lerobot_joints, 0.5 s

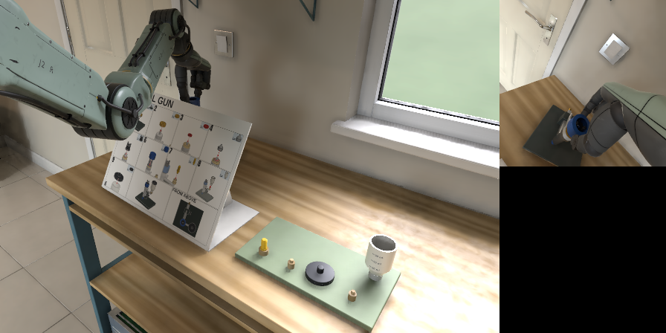R joints -35 45 69 -8 -77 12, 718 430 205, 1 0 -100, 93 38 1, 26, tips 19 25 148, 20 86 150, 8 54 75, -13 52 67. Torso joints 692. Camera 85 -442 565, 62 61 -49, 71 -71 2
{"j1.pos": -34.6, "j2.pos": 45.4, "j3.pos": 68.8, "j4.pos": -7.8, "j5.pos": -77.4, "j6.pos": 11.7, "grip.pos": 22, "thumb_x.pos": 19.0, "thumb_y.pos": 25.0, "thumb_z.pos": 148.3, "index_x.pos": 20.0, "index_y.pos": 85.7, "index_z.pos": 149.6, "middle_x.pos": 7.9, "middle_y.pos": 54.2, "middle_z.pos": 75.3, "ring_x.pos": -13.4, "ring_y.pos": 51.9, "ring_z.pos": 67.1, "t1.pos": 692.2}

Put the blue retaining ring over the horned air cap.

{"j1.pos": -34.5, "j2.pos": 44.6, "j3.pos": 68.2, "j4.pos": -7.8, "j5.pos": -76.0, "j6.pos": 11.9, "grip.pos": 10, "thumb_x.pos": 19.7, "thumb_y.pos": 35.1, "thumb_z.pos": 146.5, "index_x.pos": 21.2, "index_y.pos": 75.7, "index_z.pos": 147.9, "middle_x.pos": 7.9, "middle_y.pos": 54.2, "middle_z.pos": 75.2, "ring_x.pos": -13.4, "ring_y.pos": 51.9, "ring_z.pos": 67.2, "t1.pos": 692.2}
